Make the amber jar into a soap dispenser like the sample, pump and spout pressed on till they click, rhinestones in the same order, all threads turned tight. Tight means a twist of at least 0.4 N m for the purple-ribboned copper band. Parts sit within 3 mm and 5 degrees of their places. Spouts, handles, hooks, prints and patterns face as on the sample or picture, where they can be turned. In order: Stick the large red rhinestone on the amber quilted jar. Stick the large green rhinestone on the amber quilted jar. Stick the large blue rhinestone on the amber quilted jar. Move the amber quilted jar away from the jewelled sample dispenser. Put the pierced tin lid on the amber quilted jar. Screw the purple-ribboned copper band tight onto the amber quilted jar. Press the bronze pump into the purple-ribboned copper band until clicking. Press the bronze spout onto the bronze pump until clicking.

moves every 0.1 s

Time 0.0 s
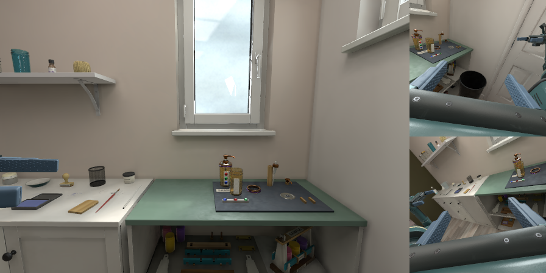C508 R570519287439518577578525557110e633566205 L444523308591513540541501409110e383589276 E516508

hold
R500498500 L500498500
R500493500e500493500 L500493500e500493500
R500485500e500486501 L500486500e501486500
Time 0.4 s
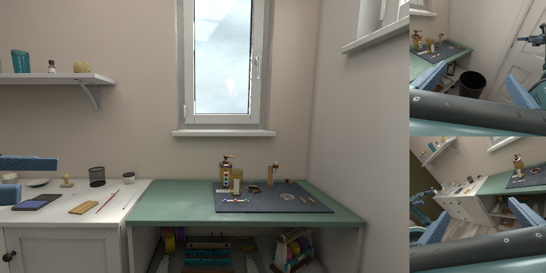C508 R570519287439518577578525557110e633566205 L444523308591513540541501409110e383590276 E516508

R500479500e500479500 L500479500e500479500
R500475500e500473498 L500475500e498474500
R500473500e501471497 L500473500e497473500
R500477500e500476499 L500477500e499477500
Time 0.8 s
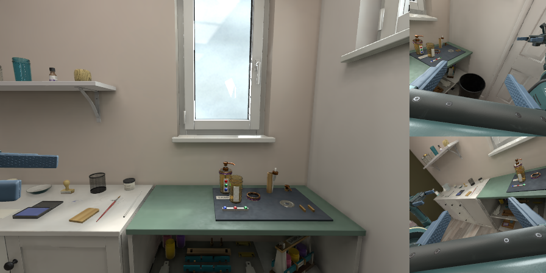C508 R570517287439518577579525557110e633565204 L444521308591513540541501409110e382588276 E516508

R500480500e500480500 L500479500e501480500
R500479500e500480500 L500479500e501479500
R500478500e500478500 L500478500e500478500
R500479500e500479500 L500479500e500479500
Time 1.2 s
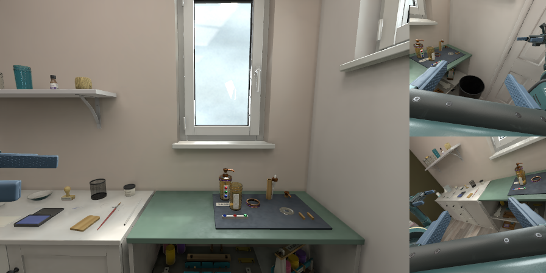C508 R570518287439518577578525557110e633565204 L444521308591513540541501409110e382589276 E516508

R500479500e500479500 L500479500e500479500
R500479500e500479501 L500479500e500479500
R500481500e500482501 L500481500e501481500
R500486500e499489504 L500486500e504486500
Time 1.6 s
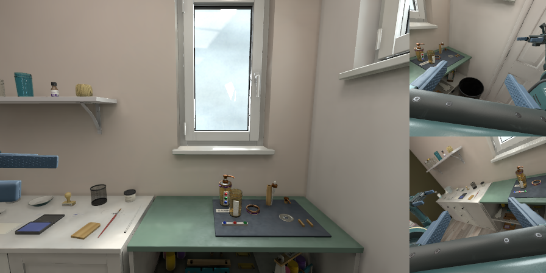C508 R570518287439518577579525557110e633565204 L444522308591513540541501409110e382589276 E516508

R500493500e499495504 L500493500
hold
hold
R500499500
hold
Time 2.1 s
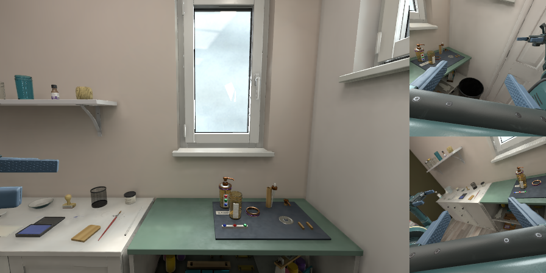C508 R570519287439518577578525557110e633566205 L444523308591513540541501409110e383589276 E516508

hold
B503501500
B509504501
B517509503
B526513504
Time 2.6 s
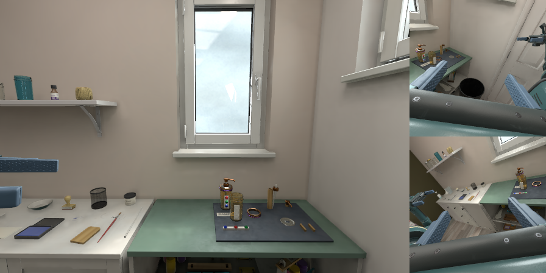C508 R570519287439518577579525557110e632566206 L444523308591513540541501409110e383589277 E516508

B534517505
B541520505
B547523506
B552526507
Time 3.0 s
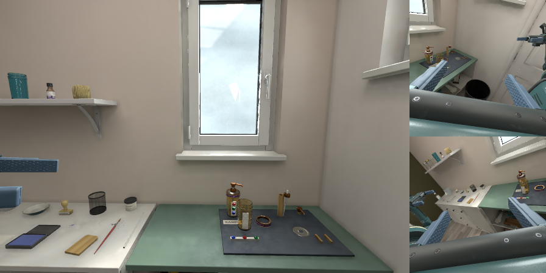C508 R570519287439518577579525557110e633566205 L444523308591513540541501409110e383589277 E516508

B556529508
B559530508
B561531508
B562531509
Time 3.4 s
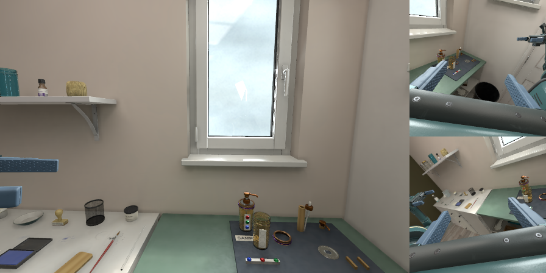C508 R570519287439518577579525557110e633566205 L444523308591513540541501409110e383589276 E516508

B562531509
B561531509
B558529508
B554527507
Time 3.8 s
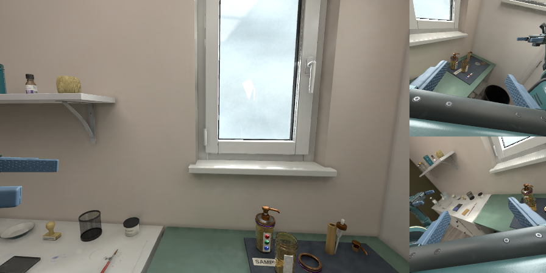C508 R570519287439518577579525557110e633566205 L444523308591513540541500409110e383589276 E516508

B550525507
B545522506
B538519505
B531516504
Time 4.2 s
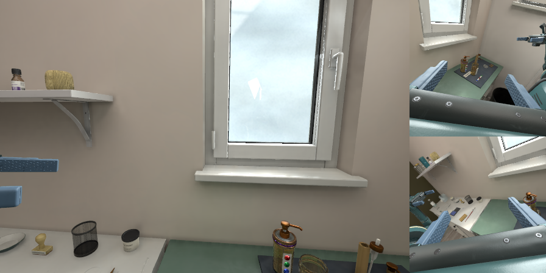C508 R570519287439518577578525557110e633566204 L444523308591513540541500409110e383589276 E516508

B523512504
B515507502
B507503501
hold
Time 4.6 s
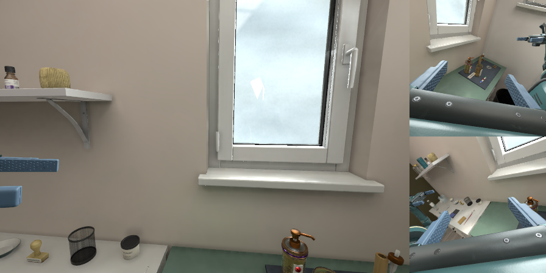C508 R570519287439518577578525557110e633566205 L444523308591513540540500409110e383589276 E516508

hold
hold
hold
hold
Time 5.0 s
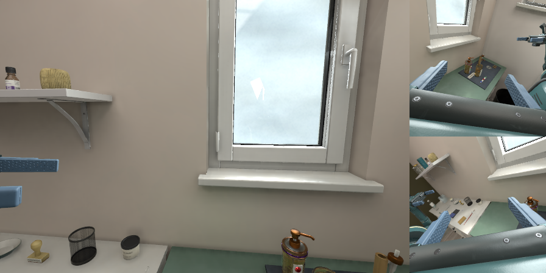C508 R570519287439518577579525557110e633566205 L444523308591513540541501409110e383589276 E516508

E486508
E459525
E425546
E395564
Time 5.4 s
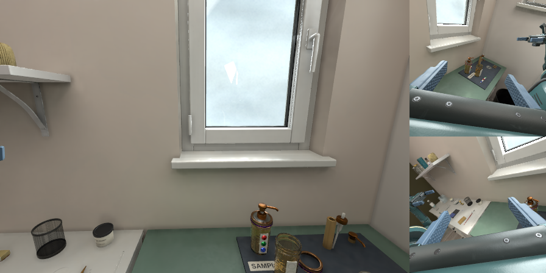C515 R557516299425518564566525571110e634563230 L429520296581513557557501418110e376587253 E505514

E376575
E373576
E388567
E420548
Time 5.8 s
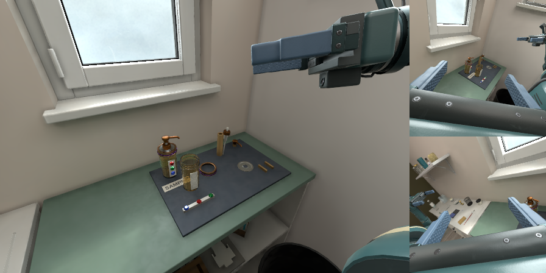C532 R514509318403518519523525594110e615556297 L404513252543513589590501457110e379579189 E475532

hold
hold
hold
hold
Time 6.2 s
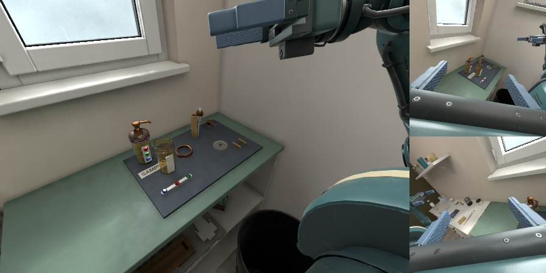C536 R504508319402518508513525596110e607555309 L402512243533513593594501467110e384578177 E469536

hold
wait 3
Le497502511
Le495503519
Le494503522
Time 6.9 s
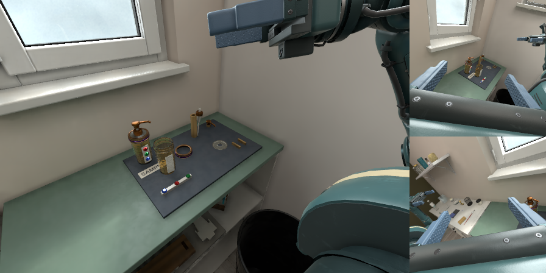C536 R504508319402518508513525596110e607555309 L402512243533513593594501467110e383579181 E469536

L500500500e495502521
Le495501520
Re498502502
Re495505505
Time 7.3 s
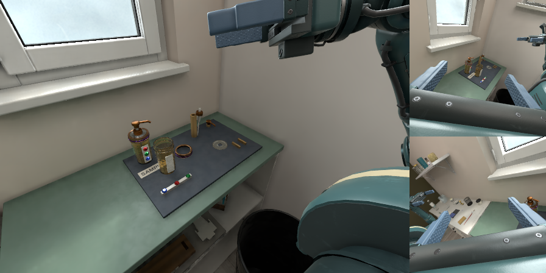C536 R504508319402518508513525596110e607555309 L402512243533513593594501467110e381579188 E469536

Re493507507
R499503501502499498500e493504507 L502497502500500500460
R495509505508498495500 L505491508499501501460
R492515509514496492500 L510488514498502501460
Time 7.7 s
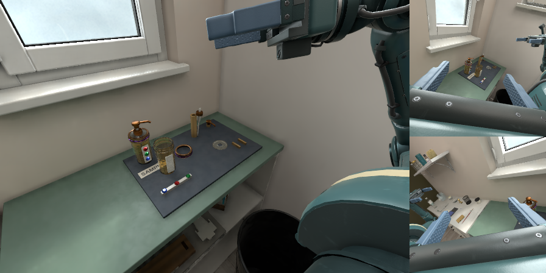C536 R503509320403521508512520597110e605556311 L403510244533514593594501466099e380577187 E469536

R490518512518495490500 L515491520497503502460
R489520513519494488500e504479500 L517496524497503502460
R489521514520493488500e490492512 L519505527498503502500
R487522515521492487500 L522513530498504502500
